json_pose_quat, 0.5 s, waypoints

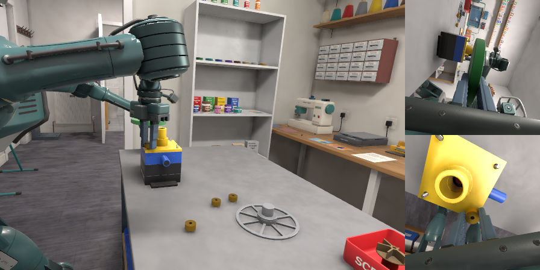R 412 -27 126, -1 0 -100, 49 -87 0, 23. L 504 303 141, -15 -99 1, 1 0 100, 16. Base. Camera 203 -714 323, 48 85 -22, 88 -48 6
{"right": {"position": [0.412, -0.027, 0.126], "rotation": [0.000, 0.968, 0.251, -0.005], "gripper": 0.023}, "left": {"position": [0.504, 0.303, 0.141], "rotation": [0.707, 0.704, -0.047, -0.057], "gripper": 0.016}, "base": [0.000, 0.000, 0.000]}

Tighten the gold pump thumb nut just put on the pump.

{"right": {"position": [0.412, -0.026, 0.126], "rotation": [0.004, 0.949, -0.316, -0.002], "gripper": 0.000}, "left": {"position": [0.503, 0.303, 0.141], "rotation": [0.705, 0.705, -0.052, -0.061], "gripper": 0.014}}
